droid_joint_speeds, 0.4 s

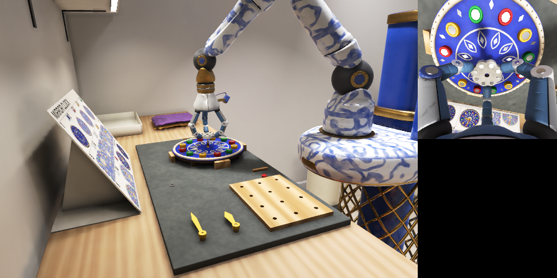R joints 23 29 -7 107 5 44 -111, 452 -216 908, 0 0 -100, 19 98 0, 52, tips 0 -35 138, 29 17 137, -30 17 137. Torso joints 532. Base. Camera 741 656 1176, -30 -91 -29, -94 33 -4

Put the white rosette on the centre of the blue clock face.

[0.01, 0.04, 0.01, 0.02, 0.01, -0.06, -0.01, 0.74, 0.000, 0.000, 0.000, 0.000, 0.000, 0.000, 0.000, 0.000, 0.000, 0.000, 0.000, 0.000, 0.000]
